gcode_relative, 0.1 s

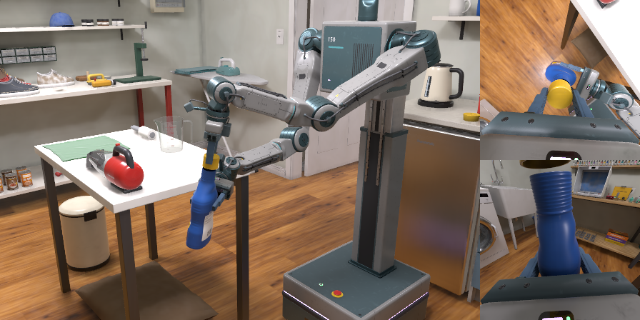R 786 -39 815, 85 48 -24, 52 -84 18, 66. L 770 -14 972, 11 -15 -98, -71 -71 3, 48. Camera 1520 1070 1389, -59 -74 -31, -78 63 -1

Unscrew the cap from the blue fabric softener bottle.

T1 G91 G1 X4.5 Y-9.5 Z0.7 A1.3 B-1.2 C-2.8 S55.5
T2 G91 G1 X0.3 Y6.7 Z-1.2 A0.1 B-1.7 C-2.6 S38.1
